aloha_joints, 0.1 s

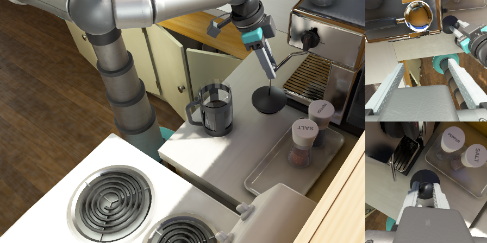R joints 91 3 -101 70 -98 65 -139, 509 108 190, 29 17 -94, 51 -86 0, 24. L joints 134 35 -125 70 125 -97 26, 460 232 431, 0 0 -100, 0 -100 0, 80. Torso joints 404. Camera 848 -451 815, -50 39 -77, 73 67 -13
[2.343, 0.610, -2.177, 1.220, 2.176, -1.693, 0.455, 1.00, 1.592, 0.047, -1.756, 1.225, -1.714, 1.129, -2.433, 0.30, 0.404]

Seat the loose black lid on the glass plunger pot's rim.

[2.343, 0.610, -2.177, 1.221, 2.176, -1.693, 0.456, 1.00, 1.684, 0.077, -1.702, 1.276, -1.650, 1.215, -2.436, 0.00, 0.404]
